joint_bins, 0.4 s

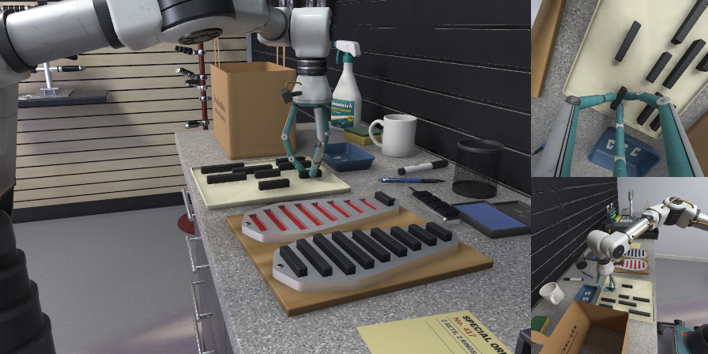R joints 110 9 -104 78 107 -82 -32, 655 54 21, 0 0 -100, -14 99 0, 14, tips 0 -12 200, 12 8 200, -12 8 200. Torso joints 289. Base. Camera 432 -833 323, 13 94 -33, 99 -14 -1

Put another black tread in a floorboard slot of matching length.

140 134 130 127 138 120 145 1 128 128 128 128 128 128 128 128 128 126 128 128 128
